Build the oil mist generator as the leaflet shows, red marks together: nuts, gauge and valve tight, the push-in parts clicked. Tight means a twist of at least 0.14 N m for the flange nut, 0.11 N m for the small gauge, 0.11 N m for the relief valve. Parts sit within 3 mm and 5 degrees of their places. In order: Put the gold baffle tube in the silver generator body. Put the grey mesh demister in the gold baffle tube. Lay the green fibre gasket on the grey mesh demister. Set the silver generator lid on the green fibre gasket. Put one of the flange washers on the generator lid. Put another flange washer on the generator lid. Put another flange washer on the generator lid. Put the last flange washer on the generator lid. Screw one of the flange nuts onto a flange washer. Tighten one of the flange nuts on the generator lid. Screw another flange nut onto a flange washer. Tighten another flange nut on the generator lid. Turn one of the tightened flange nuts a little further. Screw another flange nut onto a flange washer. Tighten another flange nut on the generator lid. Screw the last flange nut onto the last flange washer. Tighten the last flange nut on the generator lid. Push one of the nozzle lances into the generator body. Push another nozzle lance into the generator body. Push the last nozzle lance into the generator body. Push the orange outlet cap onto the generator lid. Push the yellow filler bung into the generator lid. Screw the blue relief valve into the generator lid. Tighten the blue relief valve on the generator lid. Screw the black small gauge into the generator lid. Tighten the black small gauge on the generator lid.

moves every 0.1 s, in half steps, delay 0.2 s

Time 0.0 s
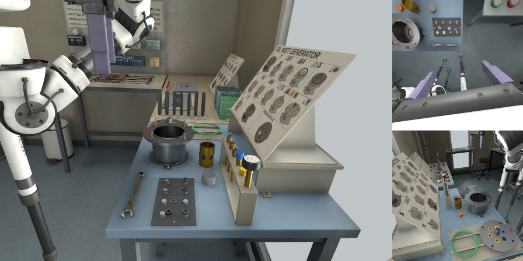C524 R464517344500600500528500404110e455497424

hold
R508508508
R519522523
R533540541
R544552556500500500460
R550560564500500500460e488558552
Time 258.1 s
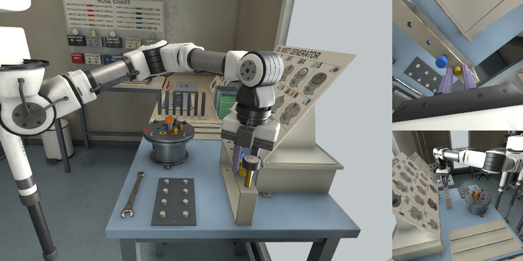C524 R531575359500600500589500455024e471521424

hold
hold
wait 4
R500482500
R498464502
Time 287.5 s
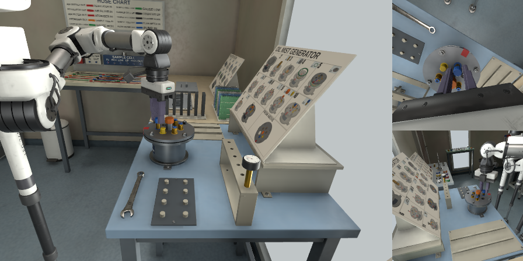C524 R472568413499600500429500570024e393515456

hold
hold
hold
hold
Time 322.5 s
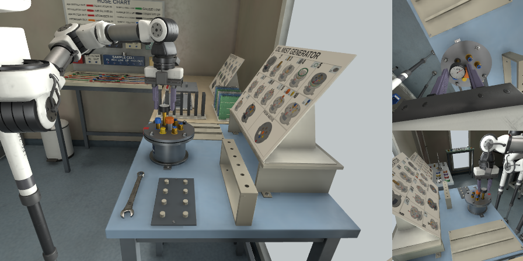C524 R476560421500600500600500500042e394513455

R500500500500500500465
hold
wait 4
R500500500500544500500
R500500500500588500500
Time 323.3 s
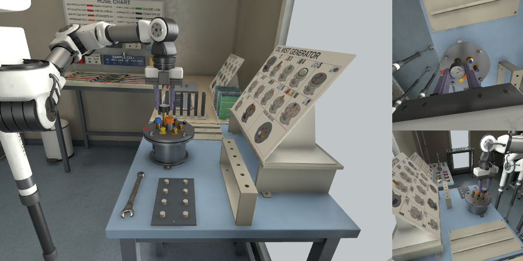C524 R476560421500600500599500511034e394514455

R500500500500608500500
R500500500500608500500e508522508
R502500498500608500500e502504502
R502500498500606500500e498496500
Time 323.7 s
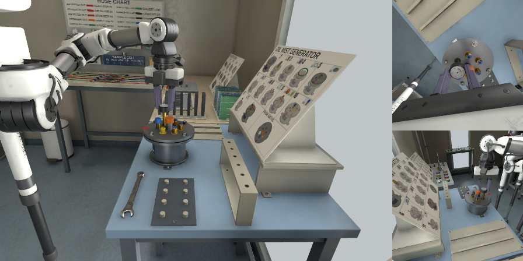C524 R476560421500600500592500462034e397522458

R502500500500594500500e502500500
R502500500500580500500e496492498
R502500498500574500500e500500500
R502500498500568500500
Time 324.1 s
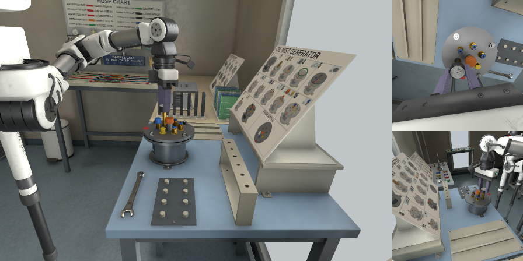C524 R476560422500600500542500409034e397522458

R502500498500544500500
hold
hold
hold
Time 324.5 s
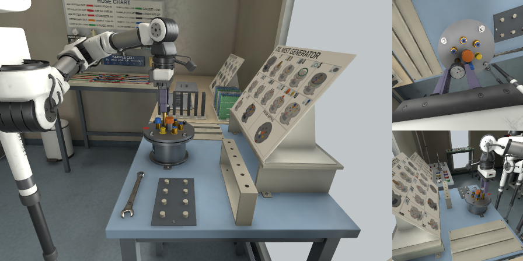C524 R476560422500600500499500400034e398524459

R500500500
hold
hold
hold
R500500498500500500510
R500500500500500500508
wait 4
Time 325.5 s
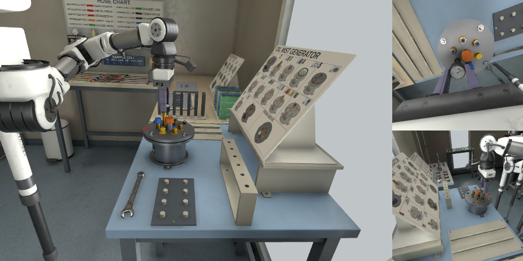C524 R476560422500600500498500400040e398524459

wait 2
R502482498
R502462498500500500518
R500440498
R500428498
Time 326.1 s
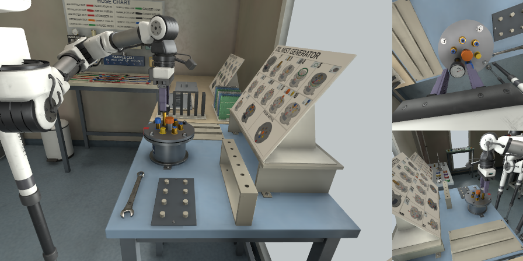C524 R476558422500600500498500400042e398523459

R500424500
R500430500e506464486
R500446500e504470488
R500464500e502480492
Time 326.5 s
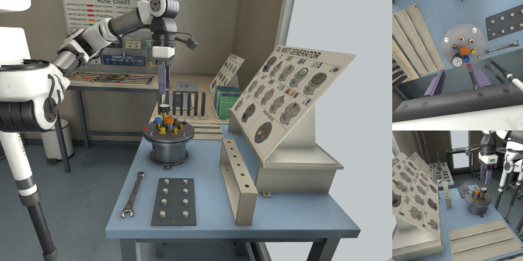C524 R476543421500600500498500400060e400517457

R500482500
hold
hold
hold
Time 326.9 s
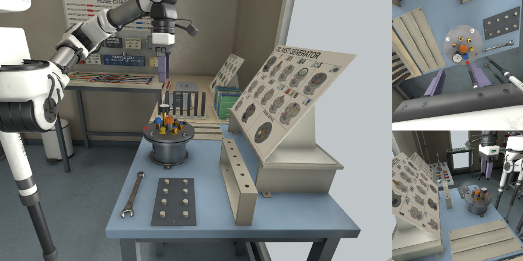C524 R476536421500600500497500400060e400512455

hold
hold
hold
hold
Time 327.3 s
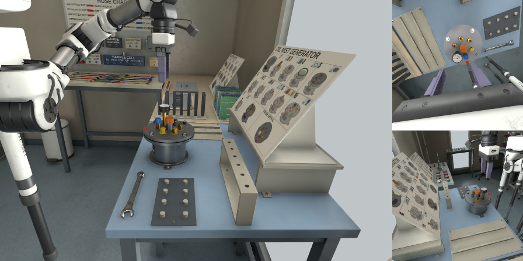C524 R476536421500600500497500400060e400512455

hold
hold
hold
hold
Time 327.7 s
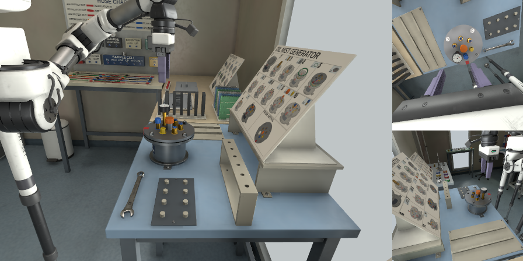C524 R476536421500600500497500400060e400512455

done
